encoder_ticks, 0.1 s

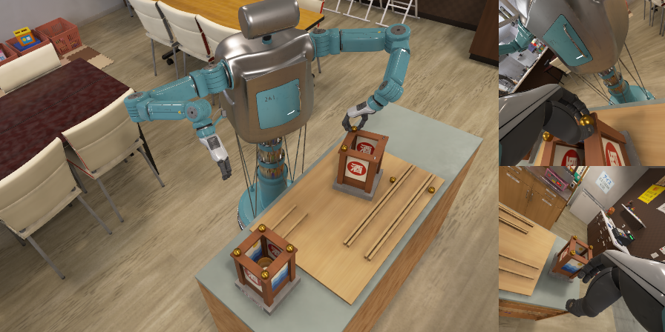R joints 109 89 -88 131 76 -74 44, 400 -361 1156, 0 0 -100, 100 0 0, 46, tips 15 16 124, 21 77 125, 5 77 125. L joints 104 59 -108 108 129 -72 -84, 360 220 1054, 0 0 -100, 53 85 0, 17, tips 16 -32 124, 24 -64 125, 6 -64 124. Torso joints 380. Base. Camera 1279 -565 2101, -65 22 -73, 42 90 -10
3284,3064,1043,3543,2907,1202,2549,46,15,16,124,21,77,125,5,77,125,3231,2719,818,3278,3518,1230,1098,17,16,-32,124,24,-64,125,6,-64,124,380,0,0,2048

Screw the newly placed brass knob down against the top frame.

3283,3065,1042,3543,2907,1203,2548,46,15,16,124,21,77,125,5,77,125,3208,2611,841,3202,3519,1061,869,2,17,-46,119,23,-57,123,6,-58,122,380,0,0,2048
